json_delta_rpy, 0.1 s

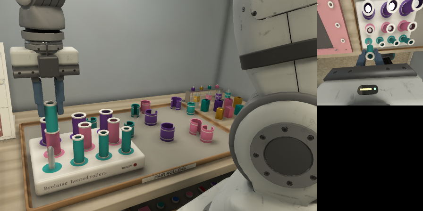R 456 134 185, 1 0 -100, -19 -98 0, 24. Camera -19 276 376, 69 -63 -35, -66 -75 7

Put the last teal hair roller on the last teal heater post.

{"arm": {"position": {"x": -0.5, "y": 1.5, "z": -5.9}, "grip": 0.16}}
